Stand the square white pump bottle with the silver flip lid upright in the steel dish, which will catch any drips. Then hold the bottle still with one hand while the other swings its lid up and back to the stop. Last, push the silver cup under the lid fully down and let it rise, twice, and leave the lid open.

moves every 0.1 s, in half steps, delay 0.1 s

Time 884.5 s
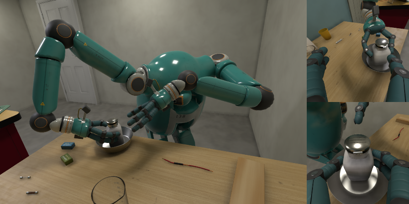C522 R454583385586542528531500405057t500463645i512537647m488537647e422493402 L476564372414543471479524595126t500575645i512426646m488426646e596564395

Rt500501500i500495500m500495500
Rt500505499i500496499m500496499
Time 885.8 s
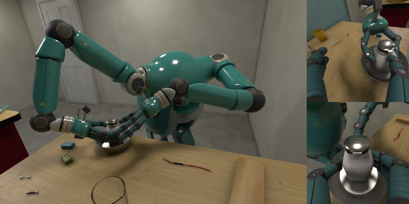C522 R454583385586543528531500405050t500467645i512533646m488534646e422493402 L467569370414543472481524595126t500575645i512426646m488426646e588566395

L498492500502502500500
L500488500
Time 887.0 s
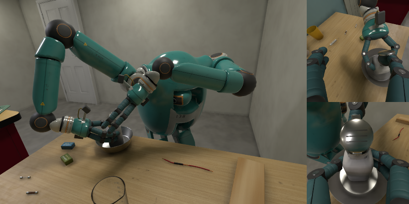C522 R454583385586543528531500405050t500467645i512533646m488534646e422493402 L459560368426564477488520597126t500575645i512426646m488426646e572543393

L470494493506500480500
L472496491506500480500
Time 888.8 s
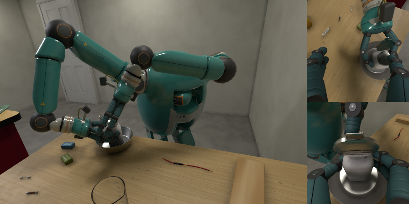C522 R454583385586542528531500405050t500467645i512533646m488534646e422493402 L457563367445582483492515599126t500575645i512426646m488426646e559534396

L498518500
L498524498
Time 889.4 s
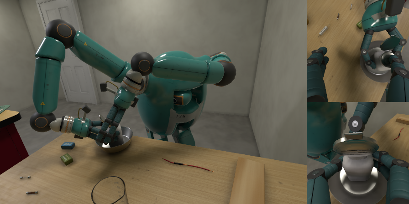C522 R454583385586543528531500405050t500467645i512533646m488534646e422493402 L457568366444582485492512599126t500580643i512426646m488426646e559537396

L492534498t500492503
Lt500489505
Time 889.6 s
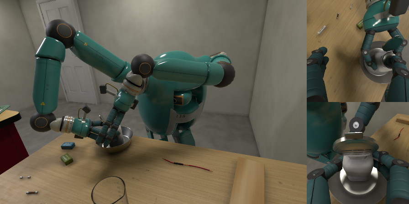C522 R454584385586543528531500405050t500467645i512533646m488534646e421493402 L457568365443581487491509599126t500583642i512426646m488426646e558538396

Lt500488505
Lt500487506
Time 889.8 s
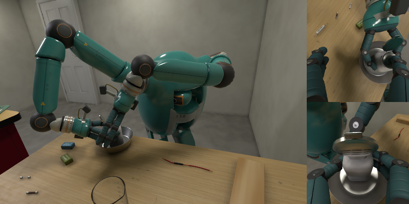C522 R454583385586543528531500405050t500467645i512533646m488534646e421493402 L456569366443582489492508599126t500582642i512426646m488426646e558539396

Lt500485506
L494524500t500484506
L498512504t500483507
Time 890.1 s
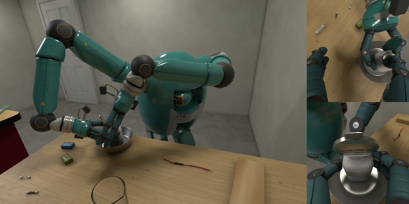C522 R454584385586543528531500405049t500467645i512533646m488534646e422493402 L456569366443582489492507599126t500581643i512426646m488426646e558539396

L500496506t500483507
L502482504t500485506
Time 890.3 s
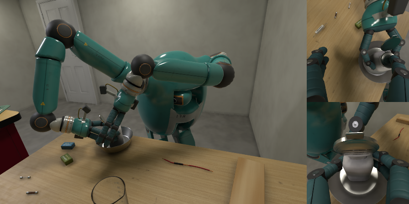C522 R454584385586543528531500405049t500467645i512533646m488534646e422493402 L457568367444582489492508599126t500577645i512426646m488426646e558538396

L504474502
L502478498t500491503
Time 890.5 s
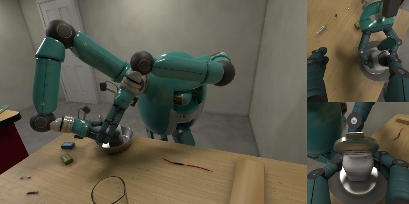C522 R454584385586543528531500405050t500467645i512533646m488534646e422493402 L457566367445582487492510599126t500572647i512426646m488426646e559536396

L500484500t500505498
L500498502t500510496
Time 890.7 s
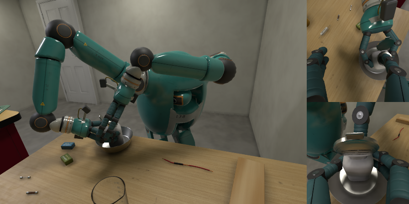C522 R454583385586542528531500405050t500467645i512533646m488534646e422493402 L457564367445582484492514599121t500564650i512426646m488426646e559534396

L500510500t500510496
L498522496
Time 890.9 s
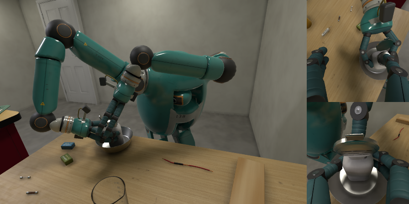C522 R454583385586543528531500405049t500467645i512533646m488534646e422493402 L457563367445582483492515599126t500569648i512426646m488426646e559534396

L496530494t500503499
L494532494
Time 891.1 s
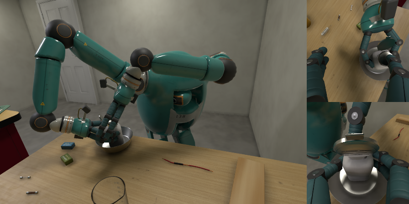C522 R454583385586543528531500405050t500467645i512533646m488534646e422493402 L457566367445582483492515599126t500575645i512426646m488426646e559536396

L492538494
L492536496t500497501
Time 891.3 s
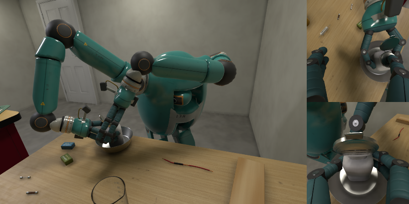C522 R454583385586543528531500405050t500467645i512533646m488534646e422493402 L457567366444581485491513599126t500579644i512426646m488426646e559537396

L492536500
L492532502t500493503
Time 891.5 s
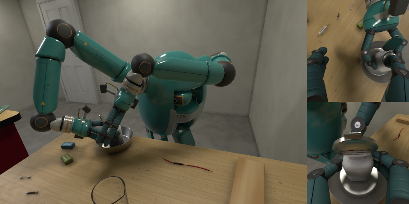C522 R454583385586543528531500405050t500467645i512533646m488534646e421493402 L457568365444581487491510599126t500581643i512426646m488426646e559538396

Lt500491504
Lt500490504
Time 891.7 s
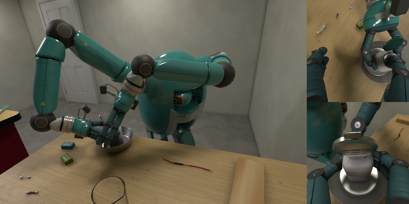C522 R454583385586543528531499405049t500467645i512533646m488534646e422493402 L457569365443581488491508599126t500581643i512426646m488426646e558538396

R500500498502500500500 Lt500489505
Lt500488505
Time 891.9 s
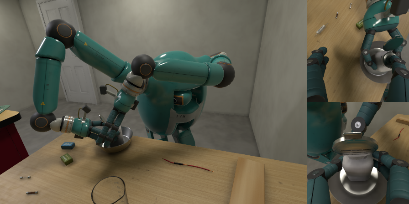C522 R454583385586543528531499405049t500467645i512533646m488534646e422493402 L457569365443582489492508599126t500580643i512426646m488426646e558538396

Rt500522494i500484497m500484497 L492524502t500487505
Rt500507498i500495499m500494499 L496510506t500487505
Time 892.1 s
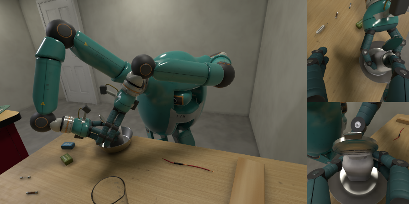C522 R454583385586543528531500405050t500467645i512533646m488534646e422493402 L457569365443582489492507599126t500579643i512426646m488426646e558538396

R498500498t500499500i500501500m500501500 L500492510t500486505
Rt500498500i500502500m500502500 L502478508t500488505
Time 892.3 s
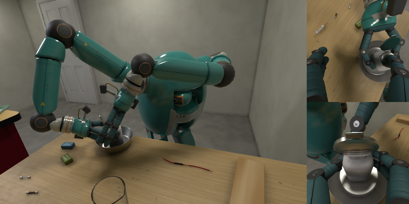C522 R454584385586542528531500405051t500466645i512534646m488534646e422493402 L457568366444582489492509599126t500575645i512426646m488426646e558538396

Rt500497500i500503500m500503500 L504472504
Rt500497500i500504500m500504500 L508464502t500498501
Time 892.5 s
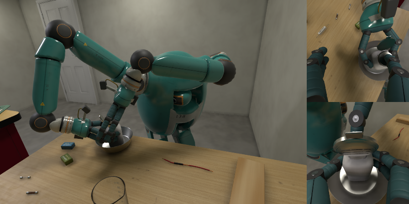C522 R454583385586542528531500405055t500464645i512536647m488536646e422493402 L457564367445582485492513599124t500566649i512426646m488426646e559535396

Rt500487500i500511500m500511500 L518456506t500507497e516482498
R490496498t500484500i500515500m500515500 L536450511t500509496
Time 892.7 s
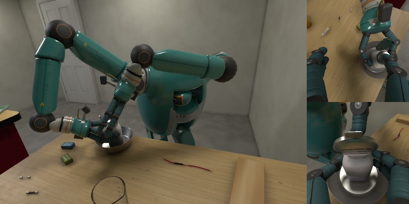C522 R454583385586542528531500405059t500462645i512538647m488538646e422493402 L458561368445582484492514599124t500566649i512426646m488426646e560533396

R478490492m500512500 L550444515t500507497
R462478487t500494500 L562448519
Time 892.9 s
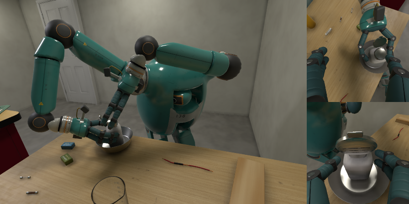C522 R452582384586542528531500405083t500449645i512549647m488549647e421493402 L464554369445582483491515598126t500574646i512426646m488426646e566530395

R448466483 L568458521
R436454479 L560470517
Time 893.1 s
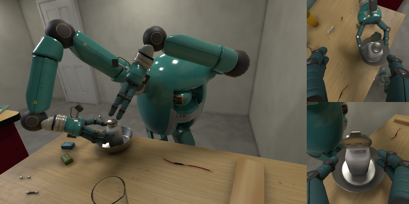C522 R446579382586542528531500405087t500448645i512551647m488551647e422493402 L472549372445582483491515598126t500575645i512426646m488426646e573528394

R430444476 L544478513
R430438476 L522488506
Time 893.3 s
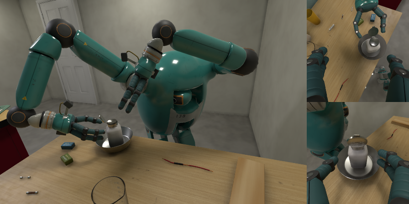C522 R441574380586543528531500405087t500448645i512551647m488551647e422493402 L476547373445582483491515598126t500575645i512426646m488426646e575528394

R434436479
R448444483
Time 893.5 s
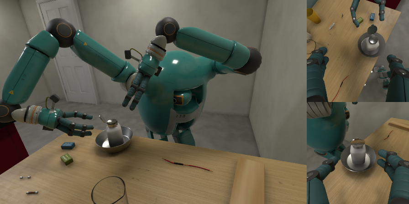C522 R431566377586543528531500405087t500447645i512551647m488551647e422492402 L478546374445582483491515599126t500575645i512426646m488426646e578527394

R464458487
R480478494
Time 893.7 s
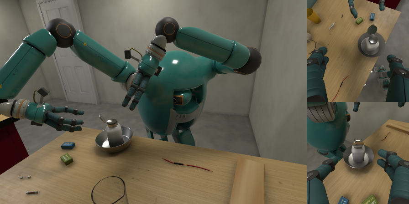C522 R428562376586543528531500405087t500447645i512551647m488551647e422493402 L478546374445582483491515599126t500575645i512426646m488426646e578527394

R494494498
hold
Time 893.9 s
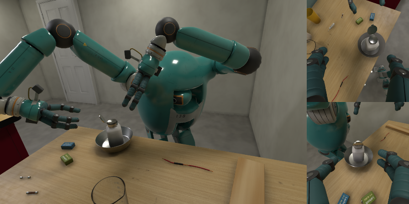C522 R426560376586543528531500405087t500447645i512551647m488551647e422493402 L478546374445582483491515599126t500575645i512426646m488426646e578527394

hold
hold
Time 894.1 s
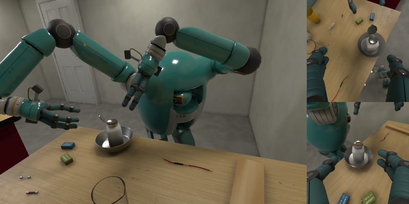C522 R426560376586542528531500405087t500447645i512551647m488551647e422493402 L477546374445582483491515599126t500575645i512426646m488426646e578527394

hold
hold
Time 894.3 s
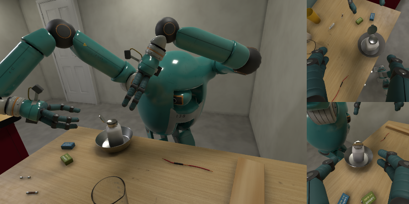C522 R426560376586542528531500405087t500447645i512551647m488551647e422493402 L477546374445582483491515599126t500575645i512426646m488426646e578527394

hold
hold
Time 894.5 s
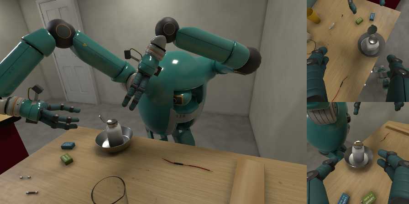C522 R426560376586542528531500405087t500447645i512551647m488551647e422493402 L477546374445582483491515599126t500575645i512426646m488426646e578527394

hold
hold
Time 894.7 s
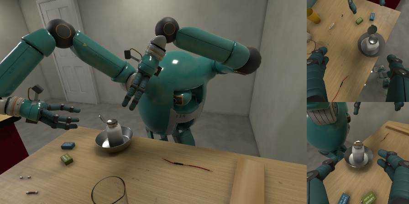C522 R426560376586542528531500405087t500447645i512551647m488551647e422493402 L477546374445582483491515599126t500575645i512426646m488426646e578527394

done
